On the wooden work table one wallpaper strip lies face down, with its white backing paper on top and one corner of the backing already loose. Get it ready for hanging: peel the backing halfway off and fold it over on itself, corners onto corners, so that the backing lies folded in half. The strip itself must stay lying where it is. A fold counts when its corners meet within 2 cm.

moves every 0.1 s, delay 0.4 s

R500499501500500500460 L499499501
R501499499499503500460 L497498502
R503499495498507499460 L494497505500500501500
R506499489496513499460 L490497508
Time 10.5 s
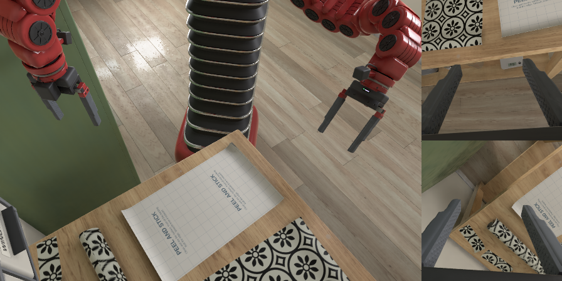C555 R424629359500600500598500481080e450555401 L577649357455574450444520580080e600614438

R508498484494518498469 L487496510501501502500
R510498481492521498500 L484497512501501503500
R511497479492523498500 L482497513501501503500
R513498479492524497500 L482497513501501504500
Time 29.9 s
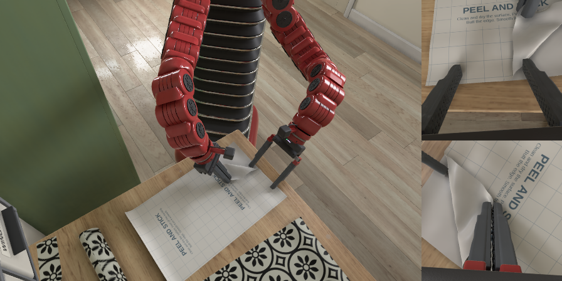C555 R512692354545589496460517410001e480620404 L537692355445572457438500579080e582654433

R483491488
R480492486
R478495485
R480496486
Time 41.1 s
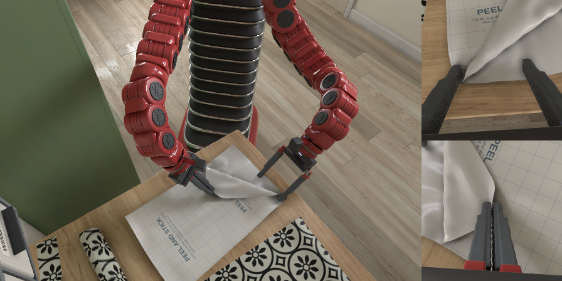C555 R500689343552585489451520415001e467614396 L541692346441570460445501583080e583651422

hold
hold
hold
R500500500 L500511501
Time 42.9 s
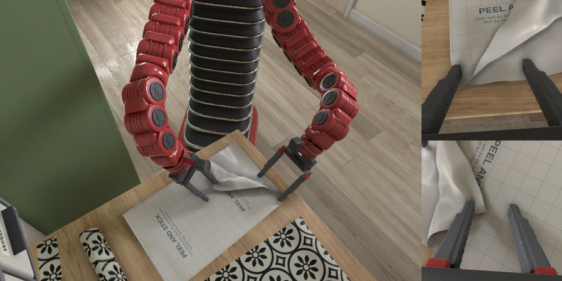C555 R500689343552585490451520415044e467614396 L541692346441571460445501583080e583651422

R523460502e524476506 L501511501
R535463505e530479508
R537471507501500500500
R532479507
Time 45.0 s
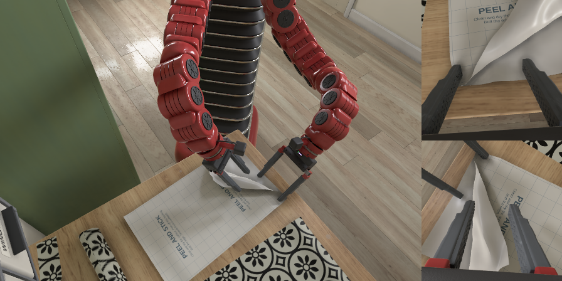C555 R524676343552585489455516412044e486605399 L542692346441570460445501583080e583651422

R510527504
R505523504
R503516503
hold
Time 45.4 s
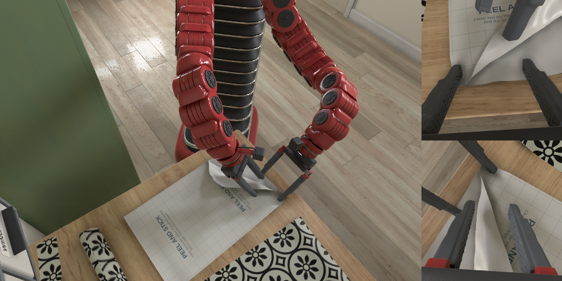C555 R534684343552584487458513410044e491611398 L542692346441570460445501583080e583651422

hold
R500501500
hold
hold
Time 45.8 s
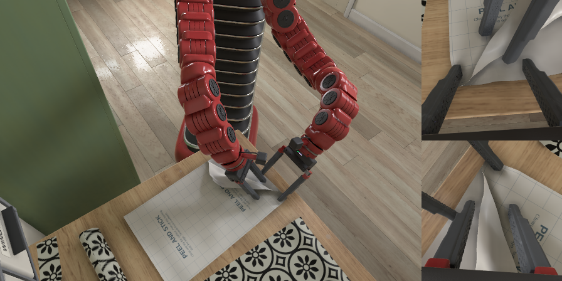C555 R535690345552584487458512410044e491615399 L542692346441570460445501583080e583651422

hold
R501497503500500500476
R502494506
R503493507
R503495507e506500508
R502500505
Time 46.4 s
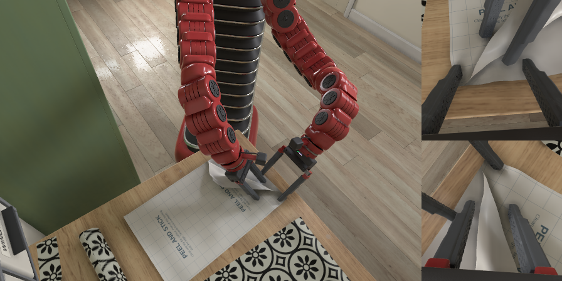C555 R535691345553584487458512410044e491616399 L542692346441570460445501583080e583651422

R501504503
R500507501
R500507500 L500511501
hold
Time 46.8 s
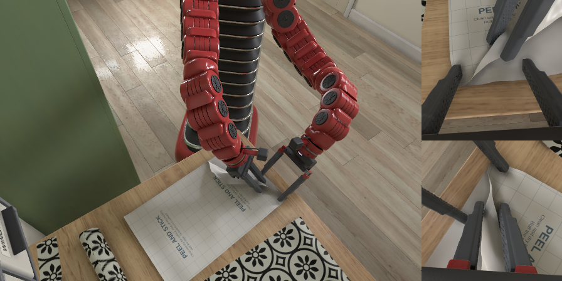C555 R536689347553584486458512410020e493615402 L542692346441570460445501583080e583651422

R499503500
hold
hold
L501511501
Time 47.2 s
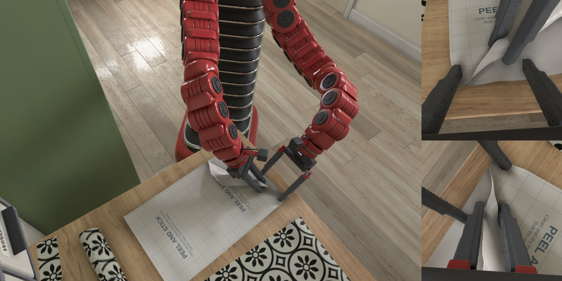C555 R536691347553584487458512410020e493616402 L542692346441570460445501583080e583651422

R500500500
hold
hold
hold
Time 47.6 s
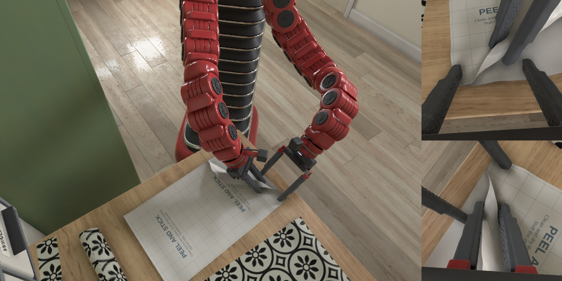C555 R536691347553584487458512410020e493617402 L542692346441570460445501583080e583651422

R500501500
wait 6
R501499500
R501495501
R501491502
R501488502
R501489503
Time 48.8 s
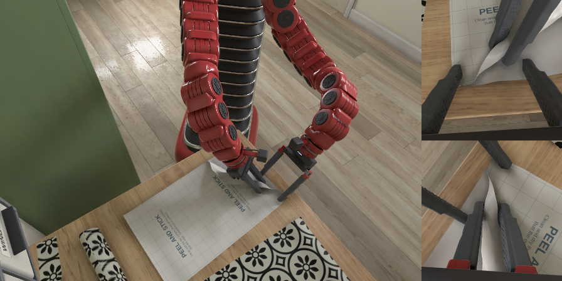C555 R536692347552584487458512410020e493617402 L542692346441570460445501583080e583651422

R501492502
R501496502
hold
hold
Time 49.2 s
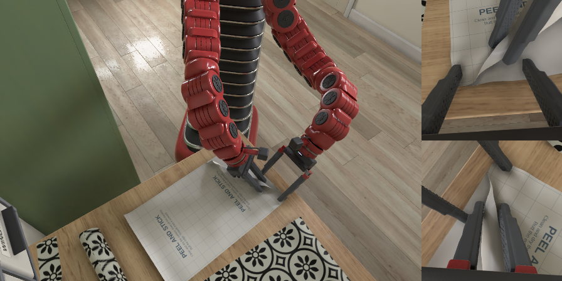C555 R537689347553584487458512410020e494615403 L542692346441570460445501583080e583651422

hold
hold
hold
hold
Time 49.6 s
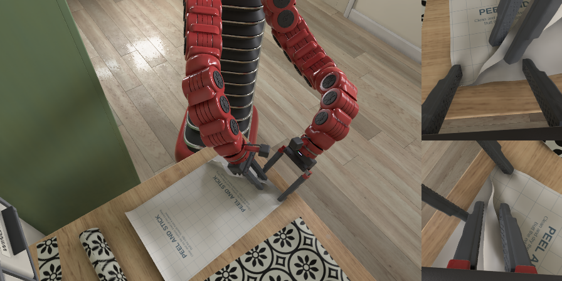C555 R537688348553584487458512410020e495613404 L542692346441570460445501583080e583651422

hold
hold
hold
hold
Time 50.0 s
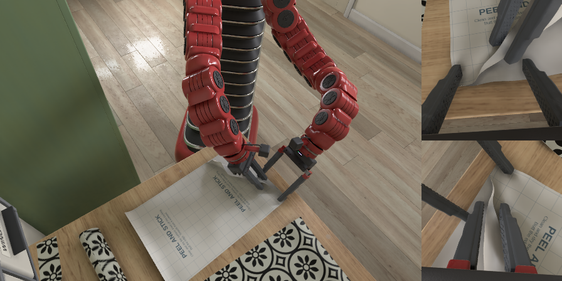C555 R537687348553584487458512410020e495613404 L542692346441570460445501583080e583651422

hold
hold
hold
hold
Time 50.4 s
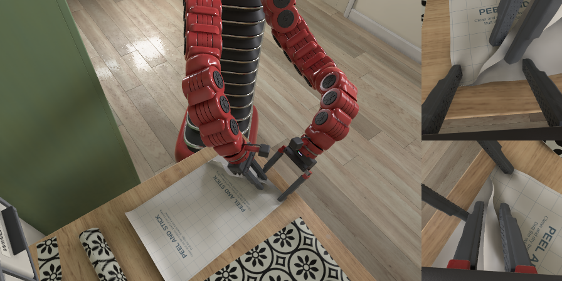C555 R537687348553584487458512410020e495613404 L542692346441570460445501583080e583651422

hold
hold
hold
hold
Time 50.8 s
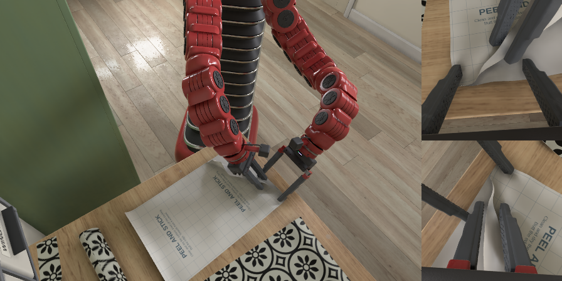C555 R537687348553584487458512410020e495613404 L542692346441570460445501583080e583651422

hold
hold
hold
hold
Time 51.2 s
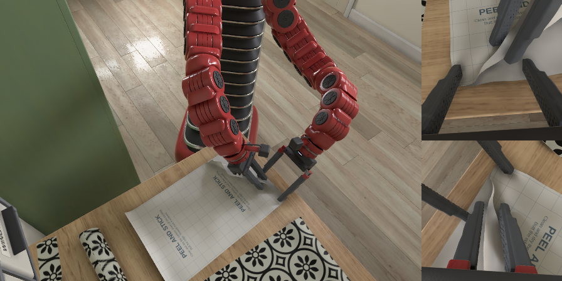C555 R537687348553584487458512410020e495613404 L542692346441570460445501583080e583651422

hold
R500499500500500500488
R500498500
hold
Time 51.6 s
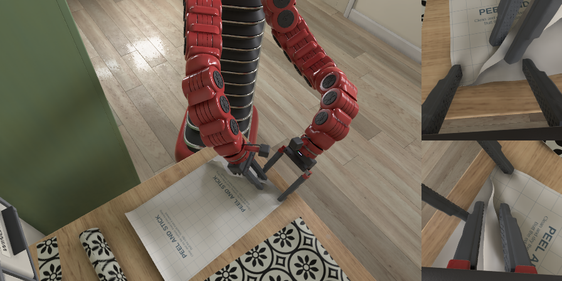C555 R537687348553584487458512410020e495613404 L542692346441570460445501583080e583651422

hold
R500503500
R500507500
R499510500
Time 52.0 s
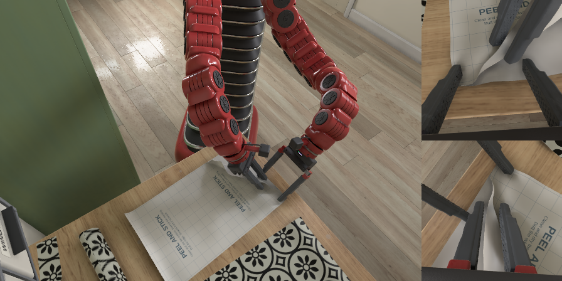C555 R537687348553584487458512410007e495613404 L542692346441570460445501583080e583651422

R499511500
R499510499
R499508499
R499506499
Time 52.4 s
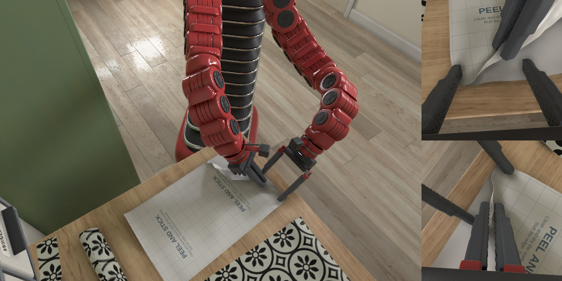C555 R537688348553584487458512410006e495614403 L542692346441570460445501583080e583651422

hold
hold
hold
hold
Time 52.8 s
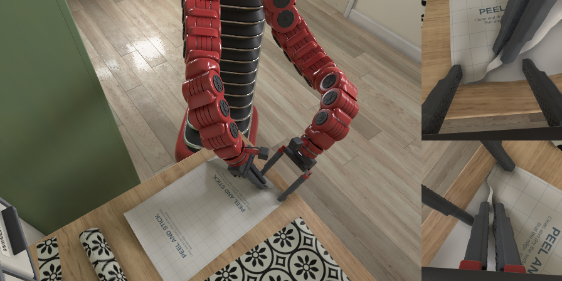C555 R537691348553584487458512410007e494616403 L542692346441570460445501583080e583651422

hold
R500501499
hold
hold
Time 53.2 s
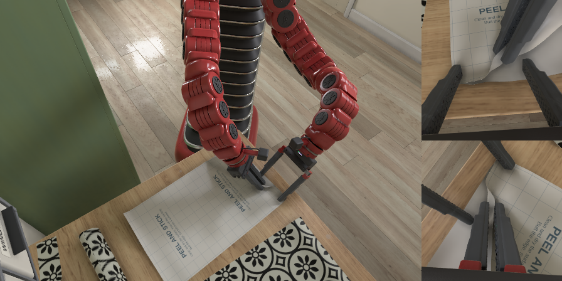C555 R537691348553584487458512410007e494616403 L542692346441570460445501583080e583651422

hold
hold
hold
hold
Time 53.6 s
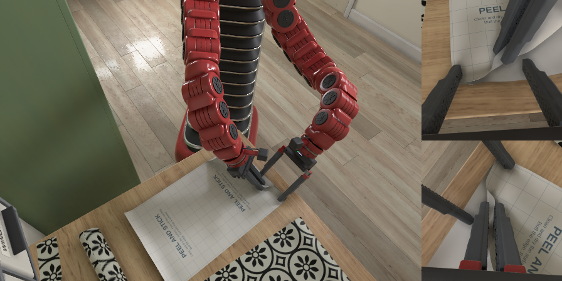C555 R537692348553584487458512410007e494616402 L542692346441570460445501583080e583651422

hold
hold
hold
hold
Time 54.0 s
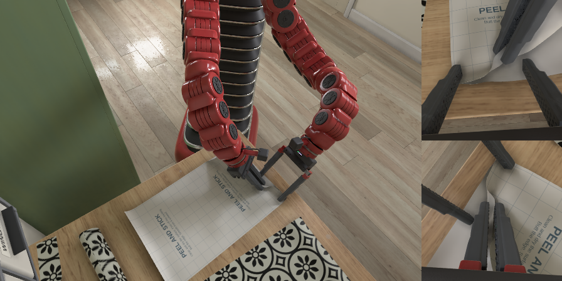C555 R537692348553584487458512410007e494616403 L542692346441570460445501583080e583651422

hold
hold
hold
hold
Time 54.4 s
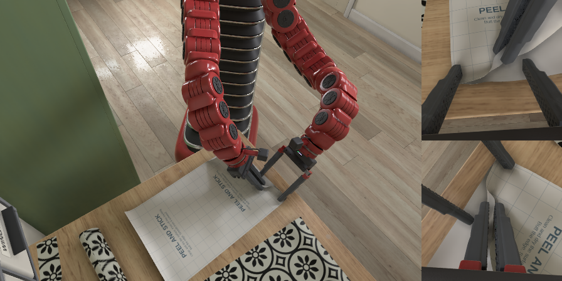C555 R537692348553584487458512410007e494616403 L542692346441570460445501583080e583651422

hold
hold
hold
hold
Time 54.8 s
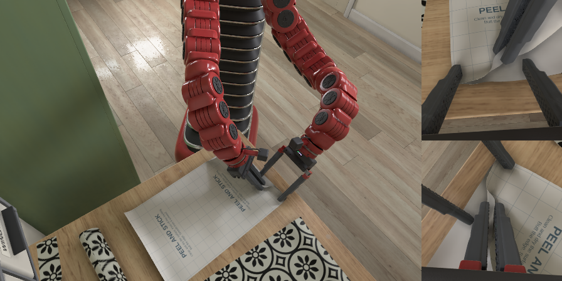C555 R537692348553584487458512410007e494616403 L542692346441570460445501583080e583651422

hold
hold
hold
hold
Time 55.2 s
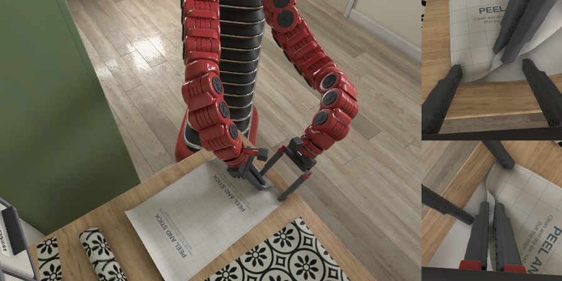C555 R537692348553584487458512410007e494616403 L542692346441570460445501583080e583651422

hold
hold
hold
hold
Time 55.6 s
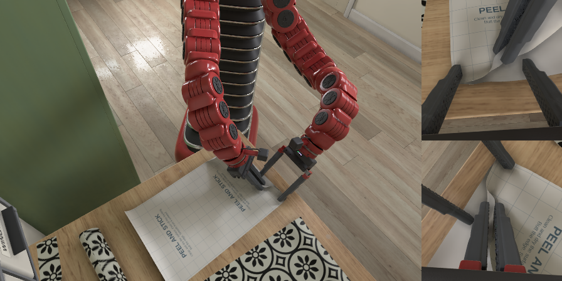C555 R537692348553584487458512410007e494616403 L542692346441570460445501583080e583651422

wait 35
R500501499500500500495
R500500499
hold
hold
R499499498e498503502
R498496495498501501500
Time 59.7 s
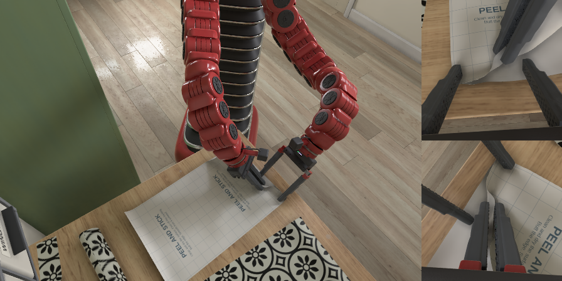C555 R537692348553584487458512410005e494616402 L542692346441570460445501583080e583651422

R496494492497502501500
R494494487496502502500
R493497484495503502500
R492501482495503502500
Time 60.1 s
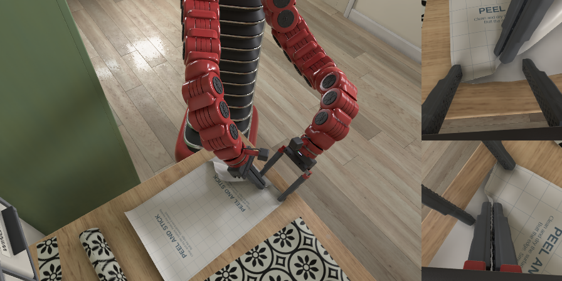C555 R537691348553584487458513410002e494616402 L542692346441570460445501583080e583651422

R493506485
R496511490497502501500
R497512494
hold
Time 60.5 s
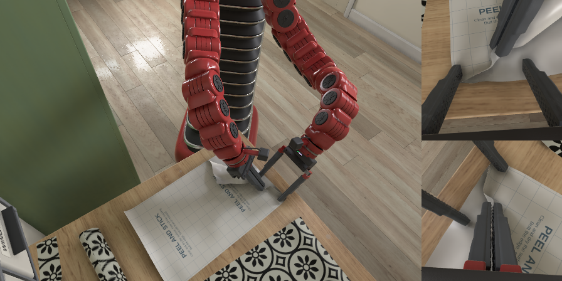C555 R535690345551584483456509411002e493615402 L542692346441570460445501583080e583651422

R498506498
hold
hold
R499504499500500501500
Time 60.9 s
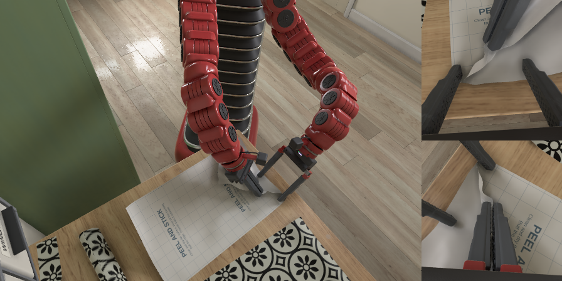C555 R534692342550584480455506411002e493617401 L542692346441570460445501583080e583651422

hold
hold
hold
hold
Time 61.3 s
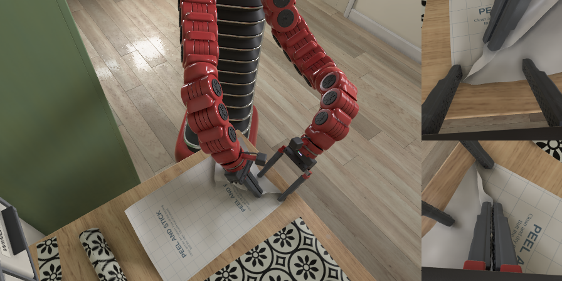C555 R534692342550584480455506411002e493617402 L541692346441570460445501583080e583651422

hold
hold
hold
hold
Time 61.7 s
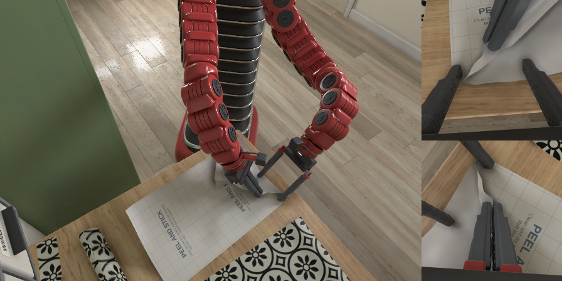C555 R534692342550584480455505411002e493617401 L541692346441570460445501583080e583651422

hold
hold
hold
hold
